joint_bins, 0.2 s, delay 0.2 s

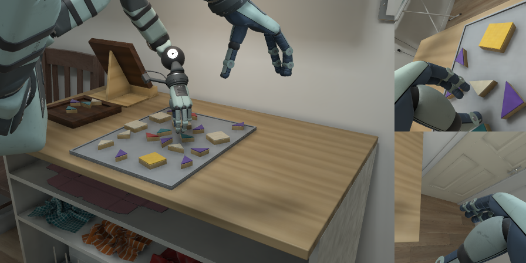R joints 157 46 55 109 72 -16 -31, 481 -252 337, 0 0 -100, 100 0 0, 81, tips 13 -10 103, 18 89 104, 3 90 105, -11 90 102. L joints 125 6 -22 96 -59 -28 -77, 467 198 67, -1 1 -100, -3 100 1, 30, tips 12 -18 104, 20 -61 106, 5 -60 106, -8 -34 56. Torso joints 686. Base. Camera 195 -854 499, 28 88 -38, 95 -30 0

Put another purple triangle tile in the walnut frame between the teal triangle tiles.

128 128 128 128 128 128 128 255 128 128 128 128 128 128 128 128 128 128 128 128 113 123 141 99 126 111 134 94 128 128 128 128 128 128 128 128 128 128 128 128 128 128 128 128
